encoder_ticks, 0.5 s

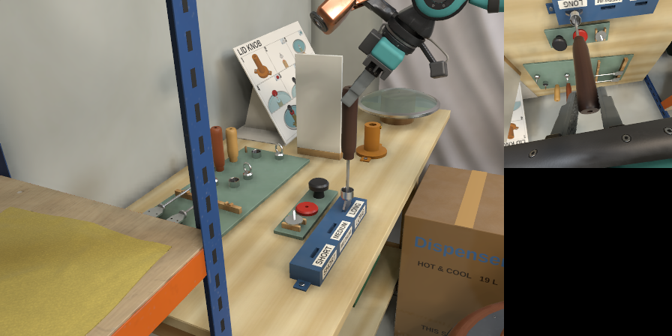R joints -24 -28 123 1 48 0, 467 184 267, 54 26 -80, -41 91 1, 28. Camera -19 897 545, 66 -61 -44, -70 -71 -6
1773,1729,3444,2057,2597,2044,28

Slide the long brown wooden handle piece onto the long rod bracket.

1773,1735,3530,2058,2507,2042,0
